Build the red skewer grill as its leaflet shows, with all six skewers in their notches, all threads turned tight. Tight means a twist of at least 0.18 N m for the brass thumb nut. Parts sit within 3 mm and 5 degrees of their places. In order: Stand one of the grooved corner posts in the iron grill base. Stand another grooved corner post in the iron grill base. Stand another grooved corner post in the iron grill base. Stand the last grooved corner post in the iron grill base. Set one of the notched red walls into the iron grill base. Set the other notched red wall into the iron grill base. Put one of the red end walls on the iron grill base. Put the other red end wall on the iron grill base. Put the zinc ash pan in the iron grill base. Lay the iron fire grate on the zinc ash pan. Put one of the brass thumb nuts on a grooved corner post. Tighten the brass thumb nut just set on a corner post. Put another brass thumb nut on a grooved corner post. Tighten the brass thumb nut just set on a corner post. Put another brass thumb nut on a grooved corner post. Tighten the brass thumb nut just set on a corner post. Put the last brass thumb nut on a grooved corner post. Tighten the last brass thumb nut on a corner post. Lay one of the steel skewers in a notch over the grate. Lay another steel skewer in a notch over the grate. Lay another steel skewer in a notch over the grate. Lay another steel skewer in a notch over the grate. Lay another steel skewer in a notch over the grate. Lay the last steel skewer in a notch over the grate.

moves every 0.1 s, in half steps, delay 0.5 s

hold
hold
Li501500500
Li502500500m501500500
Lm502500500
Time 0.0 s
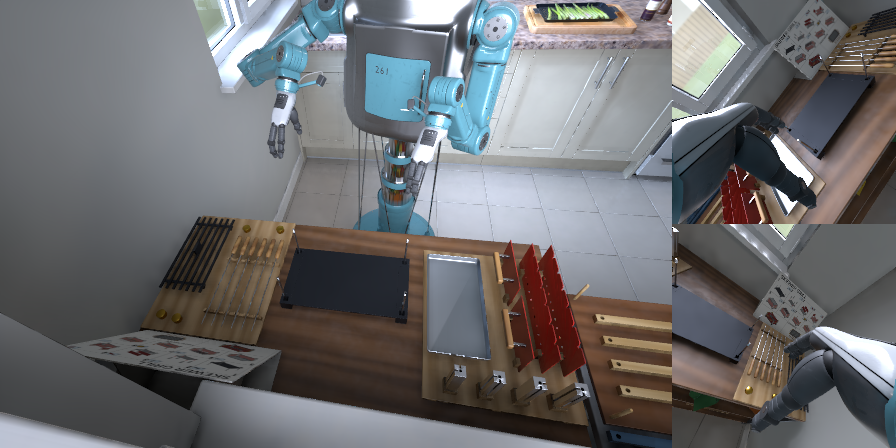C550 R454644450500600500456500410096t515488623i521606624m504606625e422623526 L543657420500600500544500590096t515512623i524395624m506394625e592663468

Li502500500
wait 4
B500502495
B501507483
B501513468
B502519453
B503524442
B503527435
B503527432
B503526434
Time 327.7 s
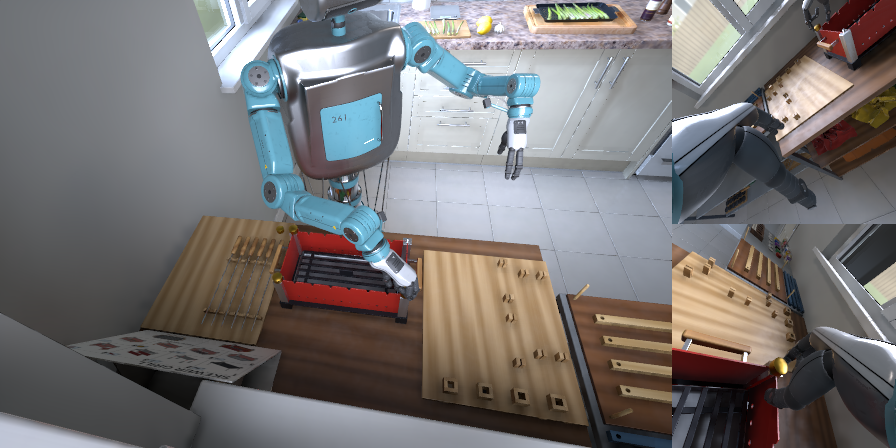C550 R524690353500600500577500436028t515519624i515581626m506544574e449656412 L616677451500600500506500600096t515513623i521396625m504394625e603656539

R521500548i500503500
R484498520i500503500
R473500489i499503500
R479502472i499502500
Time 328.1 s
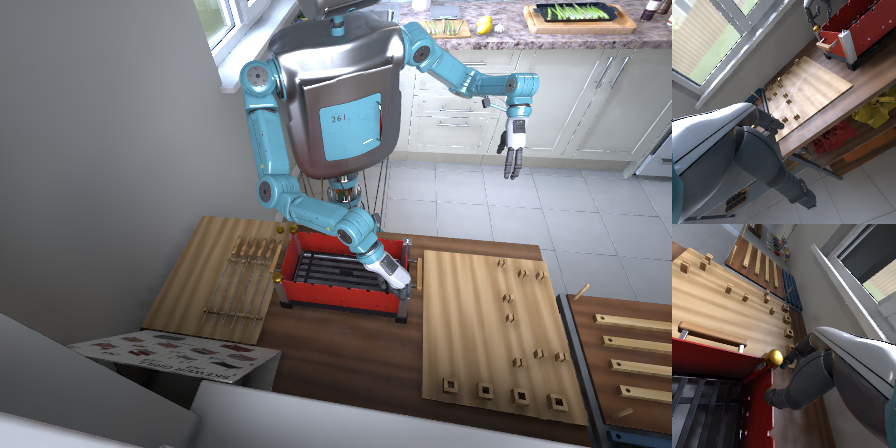C550 R522690350500600500577500436023t515519624i515571625m506543574e450654411 L616676452500600500506500600096t515513623i521396625m504394625e603655539

R471502471
R461502484i499496500
R459502506i499493500
R470500519i500490500
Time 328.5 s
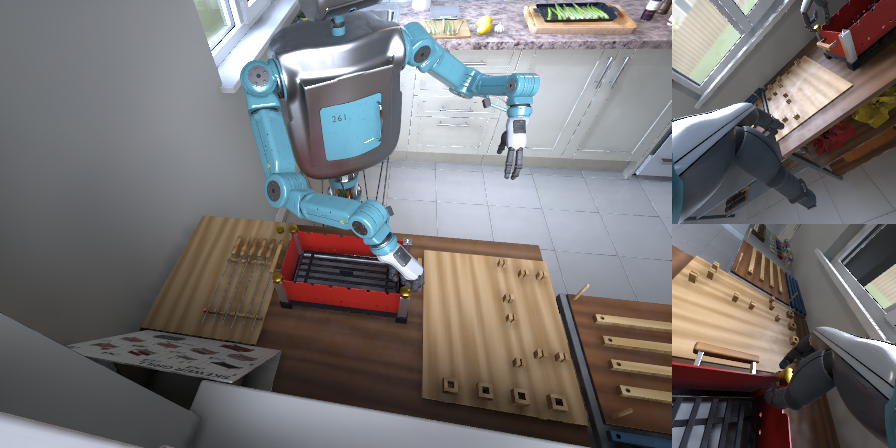C550 R528690357500600500577500436024t515519624i516573625m506544574e452657413 L616676452500600500506500600096t515513623i521396625m504394625e603655539

R503500490i502488499
R540500462i502488499
R561500492i502493499
R560500543i501498500
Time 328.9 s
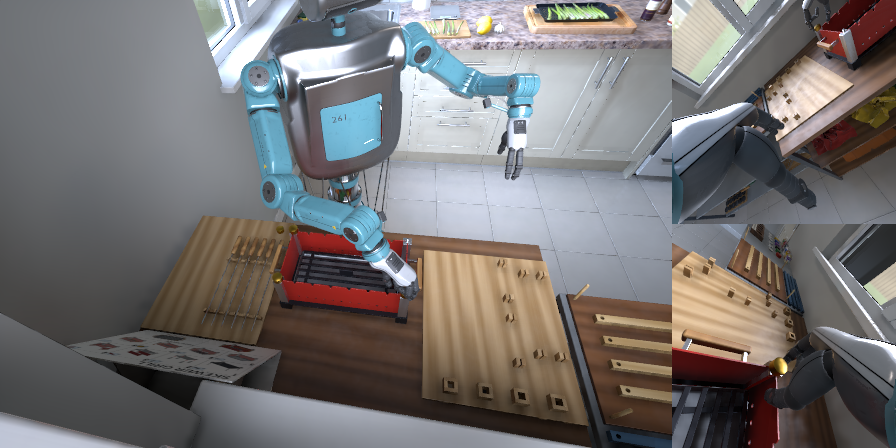C550 R524690353500600500577500436028t515519624i515581626m506544574e449656412 L616677451500600500506500600096t515513623i521396625m504394625e603655539

R523498549i500503500
R484498520
R473502489i499503500
R479502472i499502500
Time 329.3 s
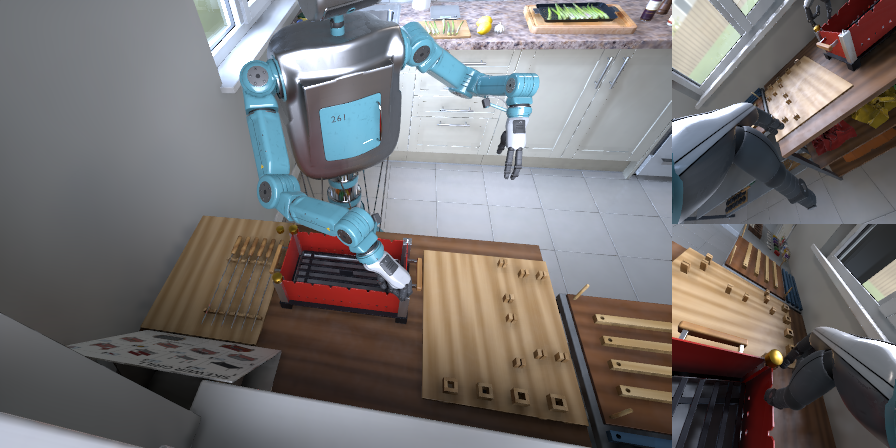C550 R521690352500600500577500436024t515519624i515573625m506543574e450655411 L616676451500600500506500600096t515513623i521396625m504394625e603655539

R471500471
R461500484i499496500
R459502506i499493500
R472500519i500489500
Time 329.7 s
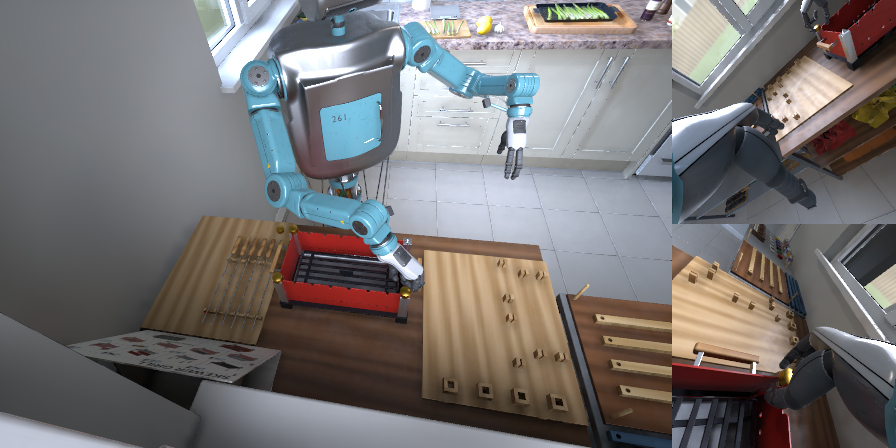C550 R528690357500600500577500436024t515519624i516573625m506544574e452657413 L616676452500600500506500600096t515513623i521396625m504394625e603655539

R513500495i502487500
R554500467i502488499
R552500469i502493499
hold
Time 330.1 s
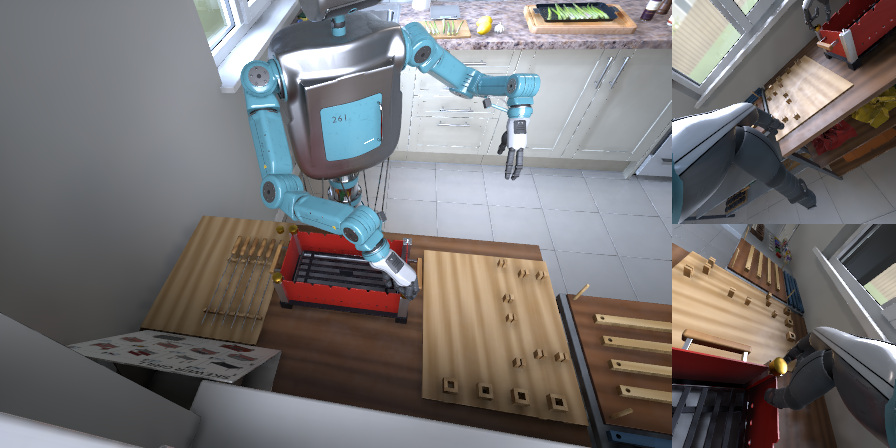C550 R524690353500600500577500436028t515519624i515581625m506544574e449656412 L617677451500600500506500600096t515513623i521396625m504394625e603655539

Ri500503500
Ri500505501
hold
R507500507500498500500
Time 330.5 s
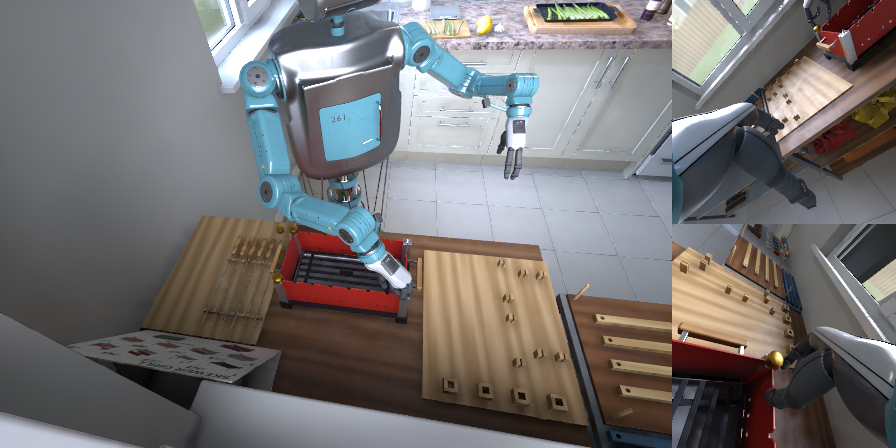C550 R521690352500600500576500435024t515519624i514572626m506543574e451655411 L616676451500600500507500600096t515513623i521396625m504394625e603655539

R519500532500490500500
R523500551500480500500
R500500538500476500500
R473500509500476500500
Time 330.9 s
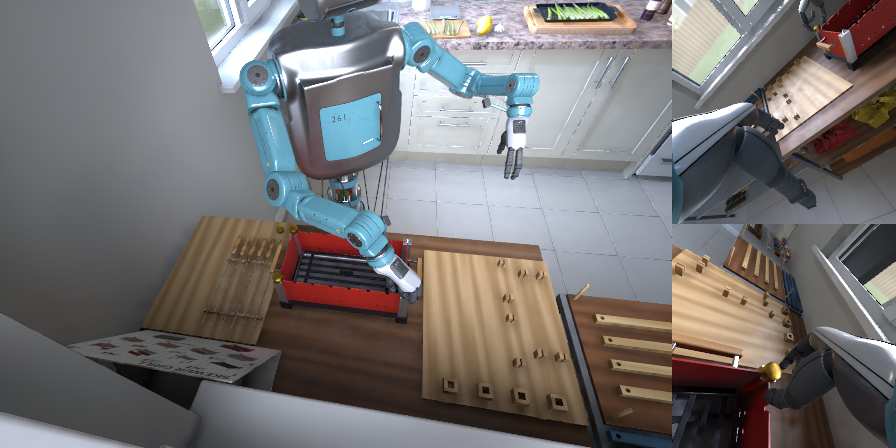C550 R526690349500600500577500436023t515519624i515571625m506544574e454653410 L616676451500600500506500600096t515513623i521396625m504394625e603655539

R472500481500476500500
R481500468500476500500
R476500465500478500500i499497499
R467500472500478500500
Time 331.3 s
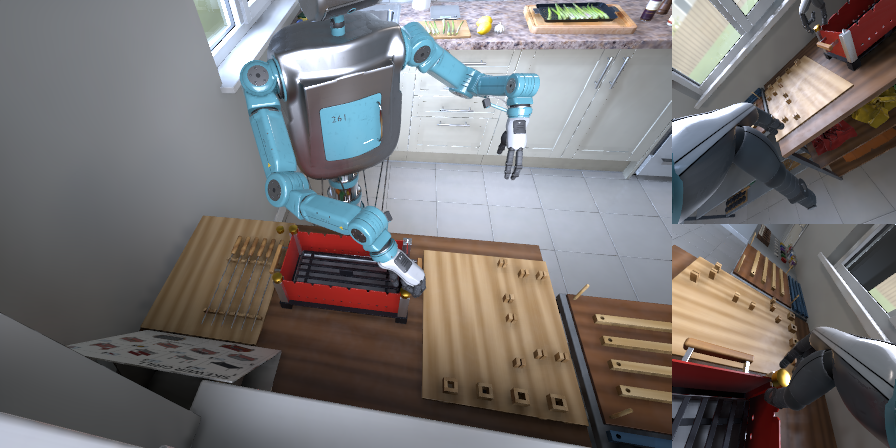C550 R529690355500600500581500442024t515519624i516574626m506544574e454654412 L616676451500600500506500600096t515513623i521396625m504394625e603655539

R457502487500478500500i498493499
R462502496500478500500i499488499
R495502489502480502500i501483499
R536500480502482500500i503483498
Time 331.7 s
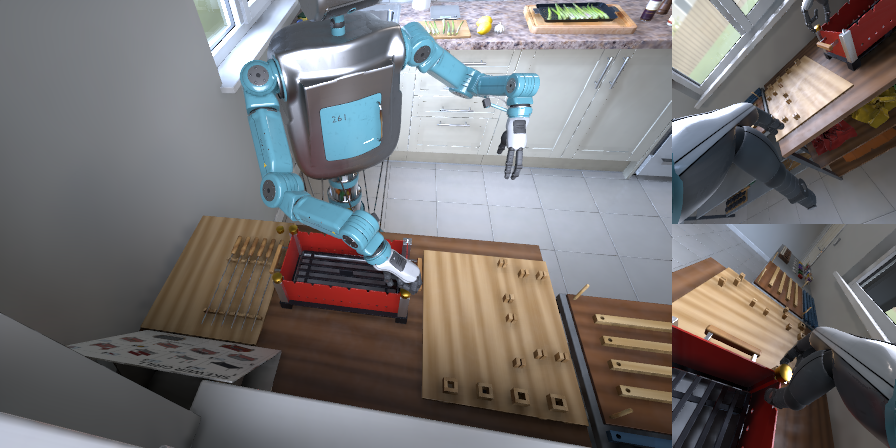C550 R526690354500600500591500458027t515519624i516578626m506544574e451653410 L616676452500600500506500600096t515513623i521396625m504394625e603655539

R557500478500484500500i502489498
R546498505i501496499
R525496531i500503501
R507500529i499506502
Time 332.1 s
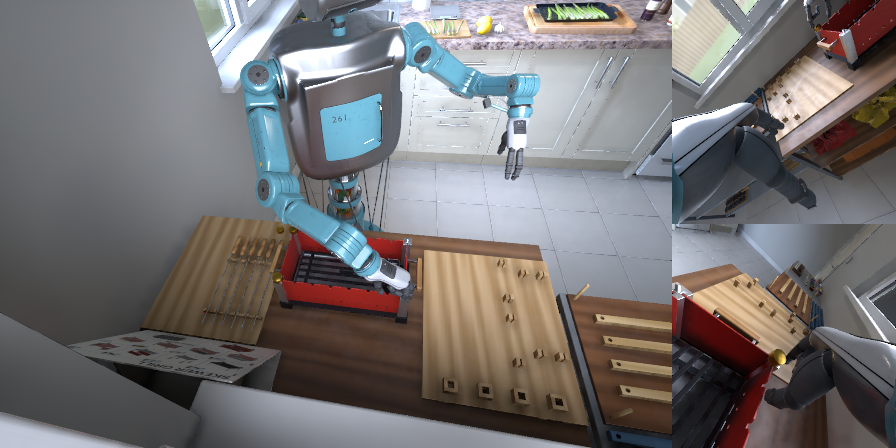C550 R520690350501600499596499471030t515519624i512585625m506544574e448650407 L616677451500600500506500600096t515513623i521396625m504394625e603656539

R503500512i499506502
hold
Rt500504500i500497500
Rt500506500i500493500
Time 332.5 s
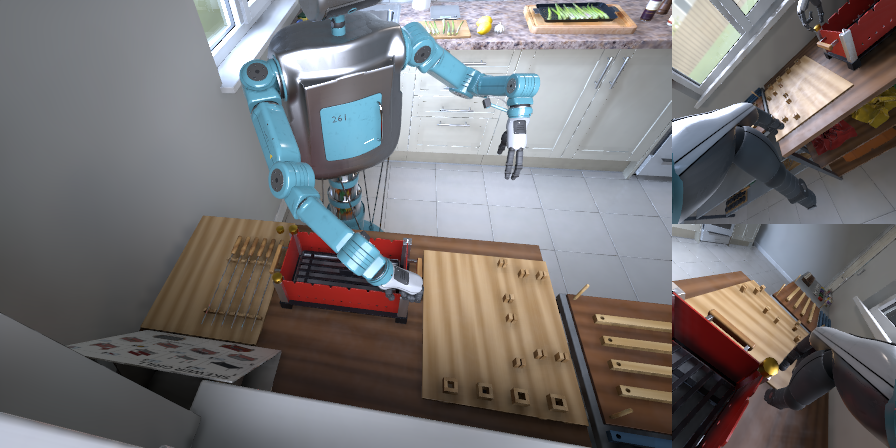C550 R527690348500600500599500483021t515519624i516567624m506543574e460641405 L617677451500600500506500600096t515513623i521396625m504394625e603655539

hold
Rt500505500i500494500
Rt500504500i500493500
Rt500504500i500495500
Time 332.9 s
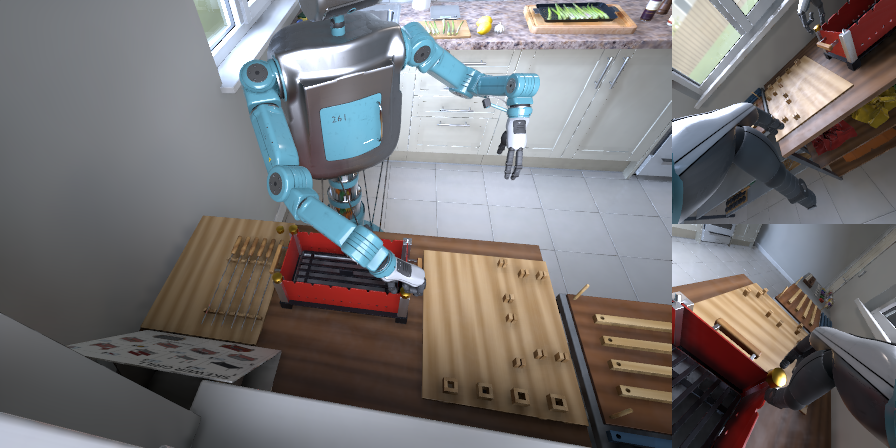C550 R529690351500600500599500483024t515519624i515573626m506544574e458645406 L616676451500600500506500600096t515513623i521396625m504394625e603655539

Rt500505499i501492498
Rt501517495i503481493m500500497
Rt503528489i505471487
Rt504531488i506469486m500500497
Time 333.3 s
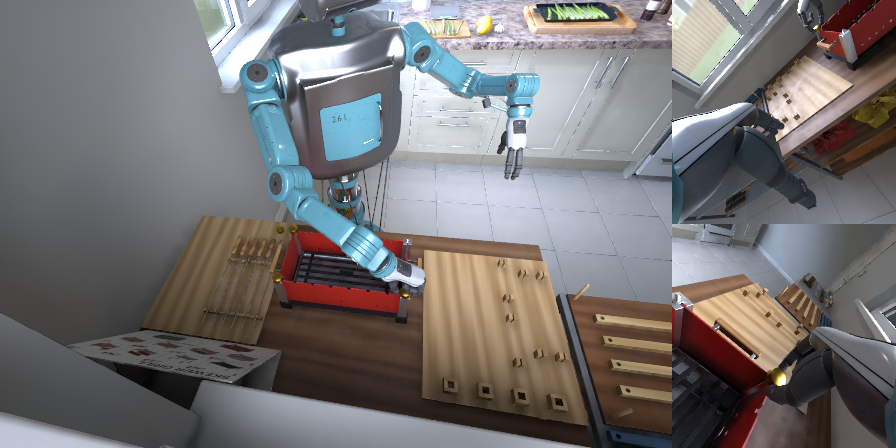C550 R529690351500600500599500483015t515525624i515567626m506544574e458645406 L616676451500600500506500600096t515513623i521396625m504394625e603655539

Rt504532488i505468486m500500497
Rm500500497
Rm500500497
Rm500500497
hold
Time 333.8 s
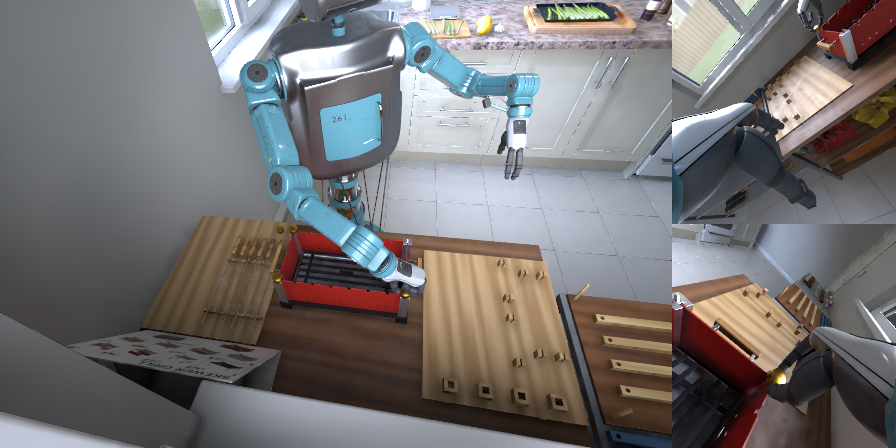C550 R529690351500600500599500483011t515527624i516564626m506544572e458645406 L616676451500600500506500600096t515513623i521396625m504394625e603656539

Rm500500497
hold
Rt505531487m500500497
hold
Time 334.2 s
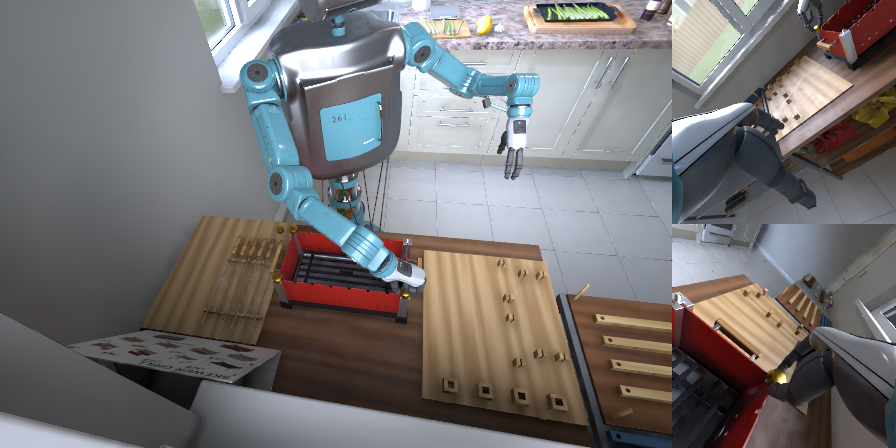C550 R529690351500600500599500483011t514528624i516564626m506544569e458645406 L616676451500600500506500600096t515513623i521396625m504394625e603655539

hold
R500500500500516500500m500501499
R500500500500532500500
R498500500500538500500
R498500500500540502500
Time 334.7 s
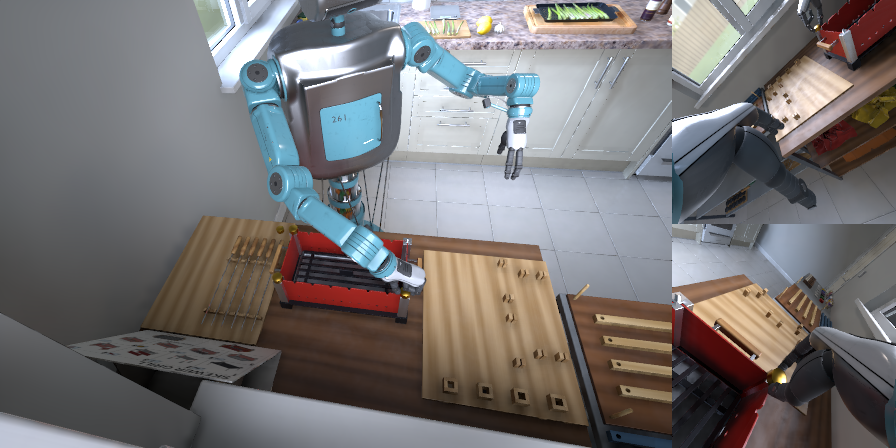C550 R529690351500600500599500483011t514528624i516564626m506544565e458645406 L616676451500600500506500600096t515513623i521396625m504394625e603655539

R500500498500540502500
R498500498500540500500t507531488i505468485
R498500498500540500500
R498500498502540500500t510531487
